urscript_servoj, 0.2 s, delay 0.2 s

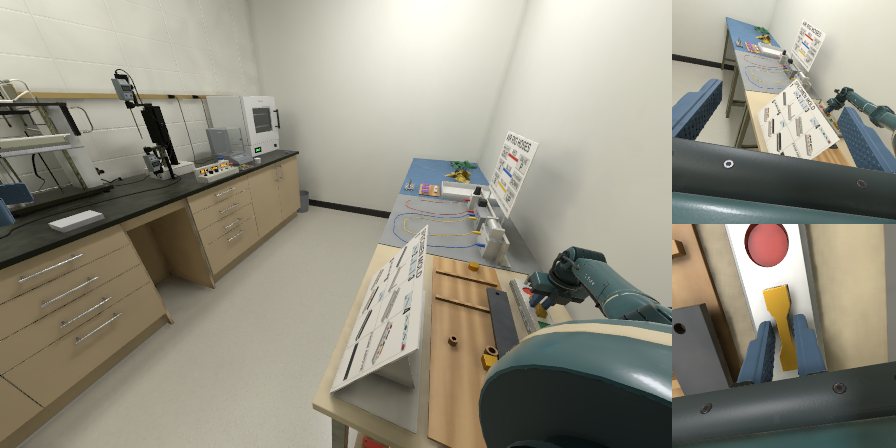R joints 0 68 17 34 -115 67 -8, 248 -815 51, 15 -19 -97, -75 -66 1, 19. L joints 46 30 5 122 -83 79 -1, 412 139 518, 34 -94 -7, -93 -35 13, 110. Torso joints 493. Base. Camera 110 -42 598, 78 -40 -49, -46 -89 0
servoj([0.0073, 1.1889, 0.2882, 0.5970, -2.0003, 1.1672, -0.1473]) # right
rq_move(210) # right
servoj([0.8093, 0.5175, 0.0918, 2.1331, -1.4430, 1.3777, -0.0131]) # left
rq_move(0) # left
set_torso([0.493])
set_base([0.000, 0.000, 0.0000])

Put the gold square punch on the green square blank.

servoj([0.0040, 1.1904, 0.2898, 0.5996, -1.9993, 1.1697, -0.1461]) # right
rq_move(159) # right
set_base([0.000, 0.000, 0.0002])
